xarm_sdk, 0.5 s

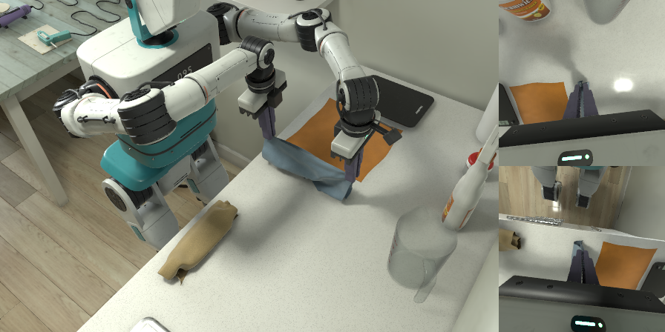R 341 87 1027, 4 13 -99, -4 99 13, 4. L 582 96 1025, 2 12 -99, 4 -99 -12, 8. Base. Camera 864 -595 1837, -44 51 -74, 77 64 -3
right.set_servo_cartesian([341.0, 86.7, 1027.1, 172.6, 2.3, -178.3])
right.set_gripper_position(25)
left.set_servo_cartesian([581.9, 96.1, 1025.5, -172.9, -1.6, 1.9])
left.set_gripper_position(52)
base.move(0.0, 0.0, 0.0)

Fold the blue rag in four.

right.set_servo_cartesian([342.4, 55.1, 989.5, 169.8, 2.4, -178.3])
right.set_gripper_position(38)
left.set_servo_cartesian([582.1, 64.5, 988.1, -169.8, -3.1, 1.2])
left.set_gripper_position(39)
base.move(-0.1, 0.1, 0.0)
